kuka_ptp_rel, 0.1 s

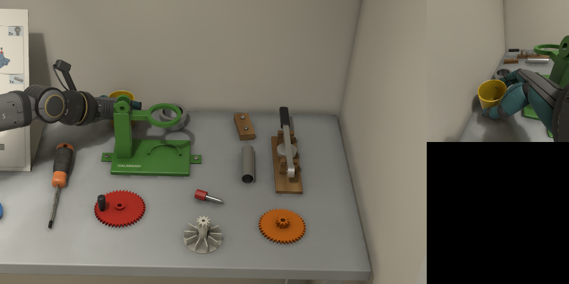R joints -17 81 -68 66 52 16 86, 696 -264 42, 76 -8 -64, -11 -99 -1, 48, tips 13 7 104, 18 68 105, 3 69 105. Torso joints 526. Base. Camera -448 -408 911, 77 -3 -64, -1 -100 4

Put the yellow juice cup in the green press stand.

PTP_REL {A1 -0.91, A2 -0.84, A3 -2.20, A4 0.12, A5 -0.80, A6 2.56, A7 1.40}
GRIP(33.7)
